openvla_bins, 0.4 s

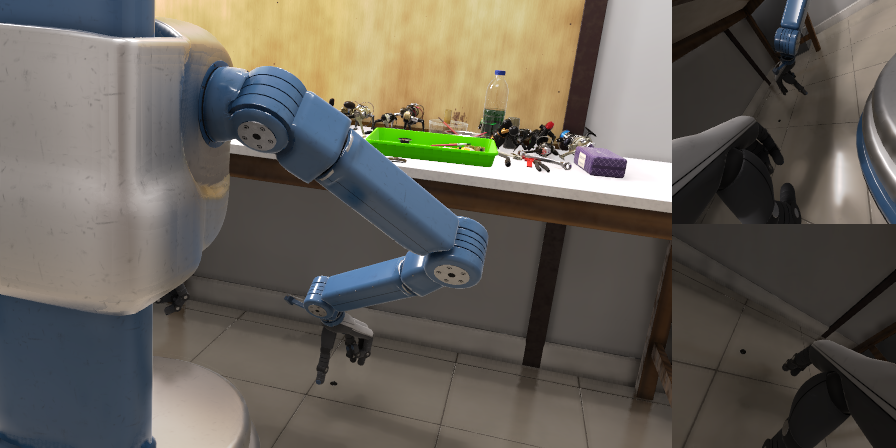R 10 389 1799, -7 96 27, 62 -17 77, 136, tips 21 -15 175, 34 146 178, 9 149 178, -14 57 94, -30 55 85. L -459 233 1693, -9 96 28, -91 3 -41, 20, tips 24 -37 155, 24 -95 157, 9 -62 106, -14 -57 94, -30 -55 85. Camera 1040, 8 -96 -28

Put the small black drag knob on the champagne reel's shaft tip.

108 148 196 126 126 128 255 128 128 128 128 128 128 128 128 128 128 128 128 128 128 128 128 128 128 128 128 128 37 128 128 128 128 128 128 128 128 128 128 128 128 128 128 128
